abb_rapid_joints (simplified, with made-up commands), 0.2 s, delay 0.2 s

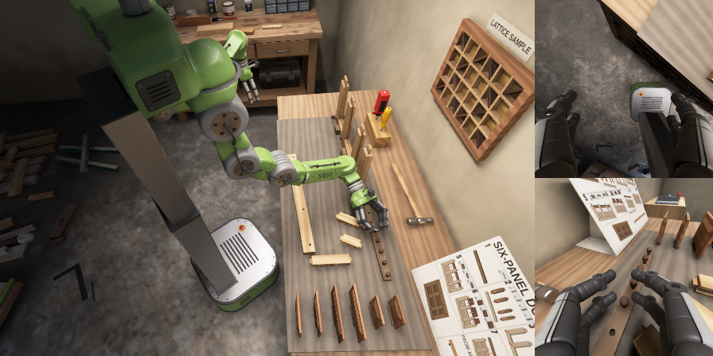R joints 13 6 27 38 84 94 -12, 450 -515 73, -15 -89 -42, -99 16 0, 20, tips 19 -18 147, 18 18 147, -18 18 147, -18 -19 147. L joints 19 -33 89 56 59 -147 131, 426 315 230, 0 0 -100, 0 -100 0, 126, tips 18 74 147, 18 -74 147, -18 -74 147, -18 74 147. Torso joints 818. Base. Camera -102 -699 989, 31 54 -78, 81 -58 -8
T_ROB_R: MoveAbsJ [12.9,6.1,26.9,37.6,84.4,94.1,-11.9], v10, fine, tool0;
T_ROB_R: g_MoveTo 20.3;
T_ROB_R: Set_thumb [18.6,-18.2,147.0];
T_ROB_R: Set_index [18.4,18.0,146.8];
T_ROB_R: Set_middle [-18.4,18.4,146.5];
T_ROB_R: Set_ring [-18.4,-19.1,147.0];
T_ROB_L: MoveAbsJ [18.8,-33.2,89.5,56.1,59.4,-147.1,130.6], v10, fine, tool0;
T_ROB_L: g_MoveTo 126.1;
T_ROB_L: Set_thumb [18.4,74.0,146.6];
T_ROB_L: Set_index [18.4,-74.1,146.5];
T_ROB_L: Set_middle [-18.4,-74.1,146.5];
T_ROB_L: Set_ring [-18.4,74.1,146.5];
Set_torso [817.8];
Set_base [0.0,0.0,0.0];

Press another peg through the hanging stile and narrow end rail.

T_ROB_R: MoveAbsJ [13.0,7.6,25.0,36.3,84.6,93.0,-9.7], v40, fine, tool0;
T_ROB_R: g_MoveTo 20.5;
T_ROB_R: Set_thumb [18.6,-18.3,147.0];
T_ROB_R: Set_index [18.4,18.3,146.9];
T_ROB_R: Set_middle [-18.4,18.3,147.0];
T_ROB_R: Set_ring [-18.4,-19.7,147.0];
T_ROB_L: MoveAbsJ [18.8,-33.3,89.5,56.2,59.4,-147.1,130.6], v10, fine, tool0;
